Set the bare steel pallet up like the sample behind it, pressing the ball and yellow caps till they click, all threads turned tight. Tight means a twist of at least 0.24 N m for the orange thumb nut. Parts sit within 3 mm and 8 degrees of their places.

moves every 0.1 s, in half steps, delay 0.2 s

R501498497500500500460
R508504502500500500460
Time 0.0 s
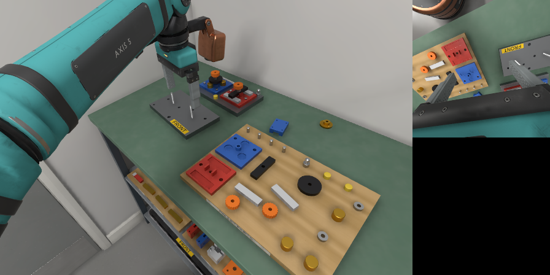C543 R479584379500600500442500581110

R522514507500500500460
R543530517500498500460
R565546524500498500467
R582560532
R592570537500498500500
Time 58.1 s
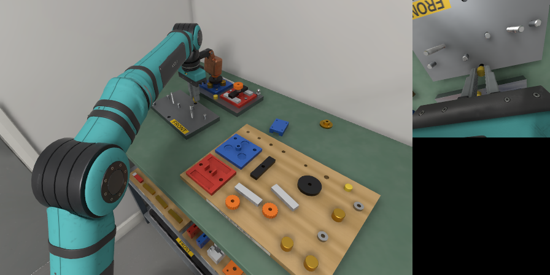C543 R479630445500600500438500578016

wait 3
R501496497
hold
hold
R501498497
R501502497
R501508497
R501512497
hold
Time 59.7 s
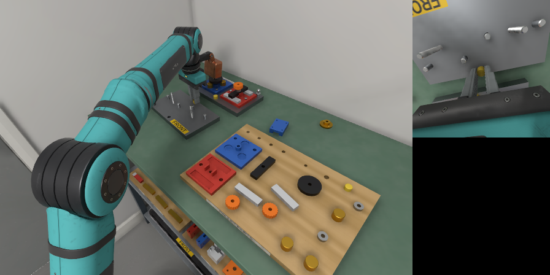C543 R479633445500600500438500578016

R501502497
R501508497
R501512497
R501512497
hold
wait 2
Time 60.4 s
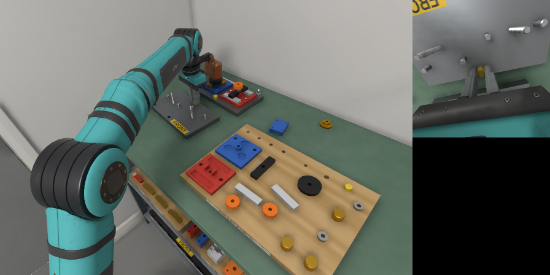C543 R479634445500600500438500578016

R501500497
R501494497
R501492497
hold
hold
R501492497502500499510
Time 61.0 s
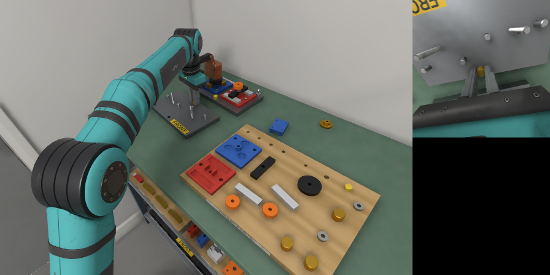C543 R479634445500600500438500578016

R501492497502500499509
hold
hold
R501494497500500500500
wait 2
R501496497
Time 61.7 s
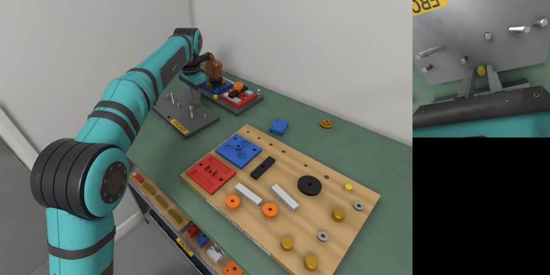C543 R479633445500600500438500578025

hold
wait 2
R501478494
R508460490
R528442469
R550436445500500500505
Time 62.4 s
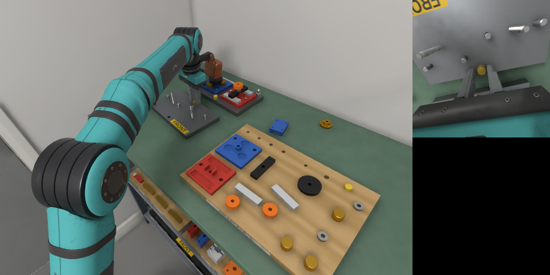C543 R479632444500600500438500578025

R572440420
R586448406
R593460401
R595468397
R596474396
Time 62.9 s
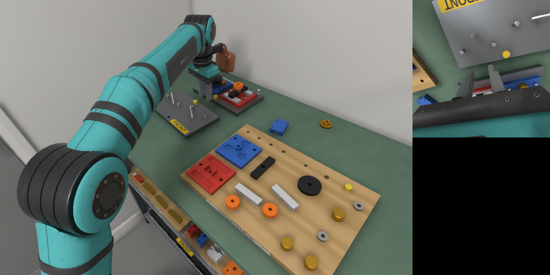C543 R494620429500600500438500578030

R598480395
R598482395
R598486395
R597488393
R597490393
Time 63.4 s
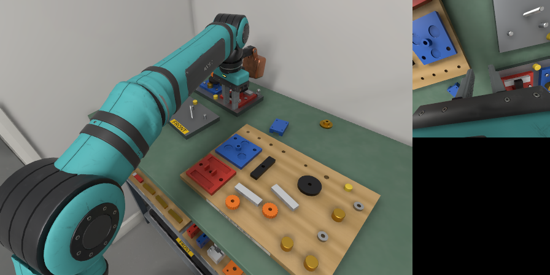C543 R513616409500600500438500578030

R597492393
R598494395
R598496395
R598498395
R597502393
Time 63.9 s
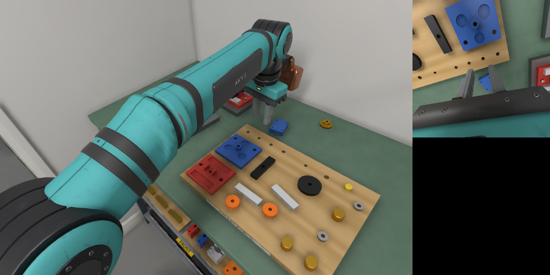C543 R535615387500600500438500578030

R597502393
R598506395
R598508395
R596514396
R595518397
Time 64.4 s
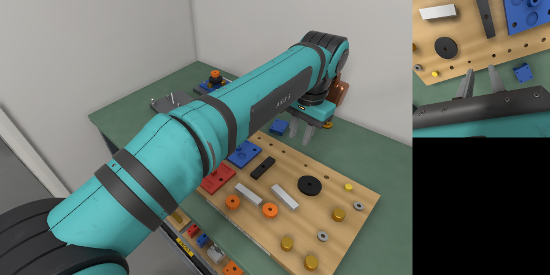C543 R556616365500600500438500578030

R593524401
R585530408
R567534428
R544536451
R521526474
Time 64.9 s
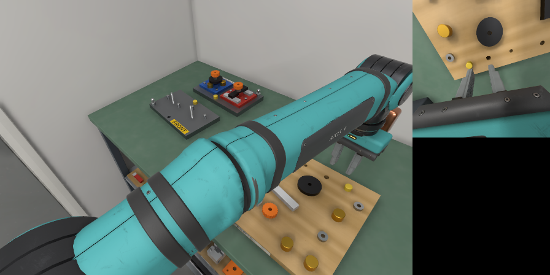C543 R578622343500600500438500578030

hold
hold
hold
hold
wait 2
R497498499
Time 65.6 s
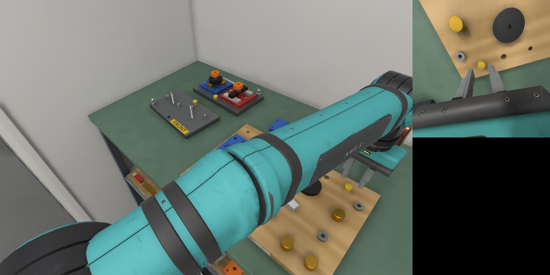C543 R580626339500600500438500578030

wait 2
R497512499
R499528498
R499536498
R499534498
R497524499
R497516499
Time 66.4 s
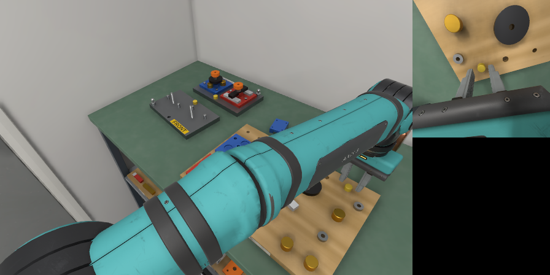C543 R580631339500600500438500578030

R497508499
R499504498
hold
R499498498502500499470
hold
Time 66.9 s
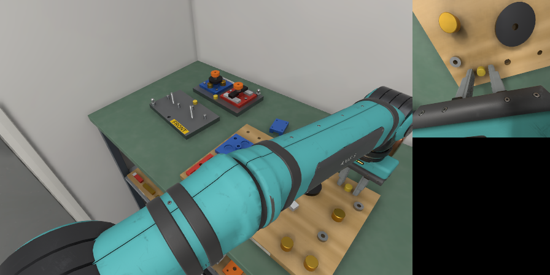C543 R580634339500600500438500578030

hold
hold
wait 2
R497480499
R492462503
R469446519
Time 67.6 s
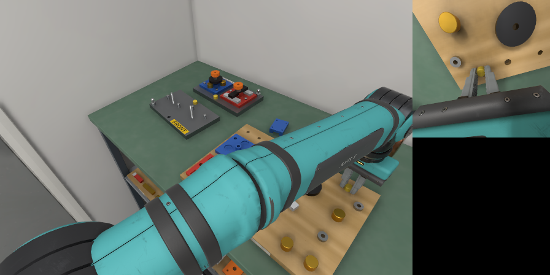C543 R580633339500600500438500578016

R443442536
R416450557
R399460568
R389472575
R387476576
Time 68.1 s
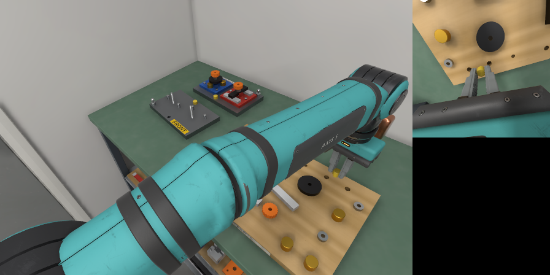C543 R570624346501600500438500578016

R386482577
R387486576
R386488577501500502500
R386488577
R386492577
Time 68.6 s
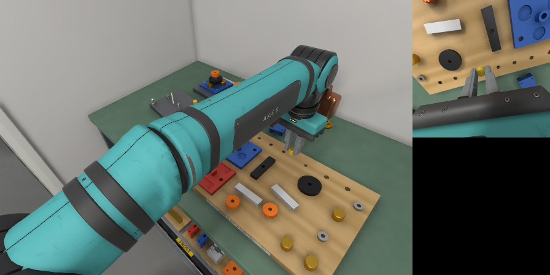C543 R546620363501600500438501578016

R387494576
R387496576
R387496576
R385498576
R385498576
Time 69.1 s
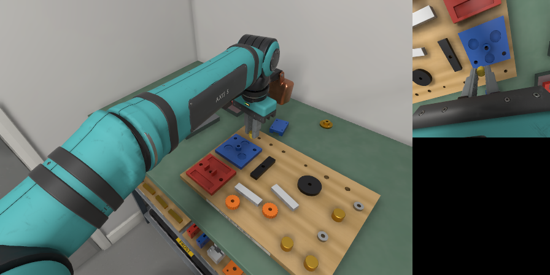C543 R522619380501600500438501578016

R386500575
R387502576
R387504576
R387506576
R387508576
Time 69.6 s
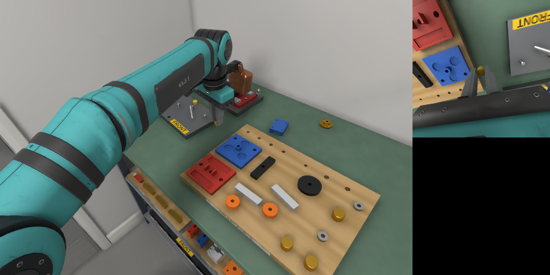C543 R495620399501600500438501578016

R387510576
R387514576
R388518573
R393524570
R401530564
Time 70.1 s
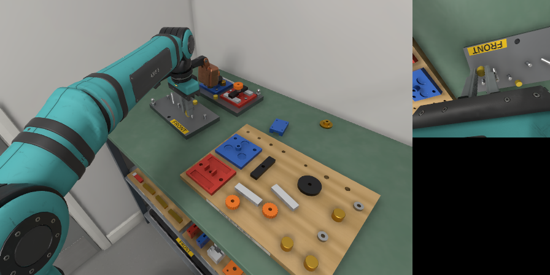C543 R470623415501600500438500578016

R424534549
R449534532
R474522515
hold
R497502499
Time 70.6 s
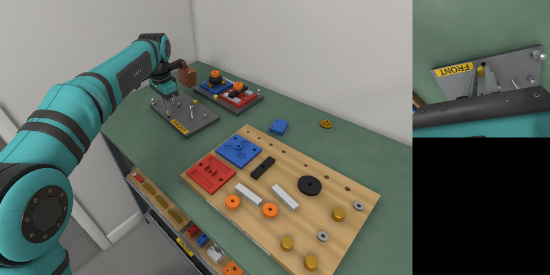C543 R456629425500600500438500578016

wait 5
R501496497
hold
hold
R499500496
R499504496
R499508496
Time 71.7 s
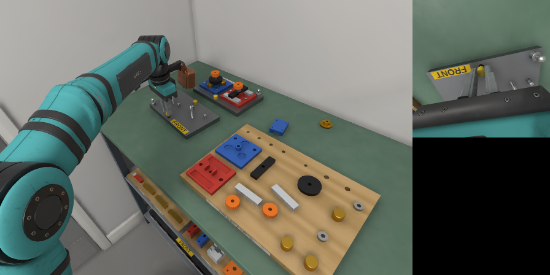C543 R455630426500600500438500578016

R499512498
hold
hold
hold
hold
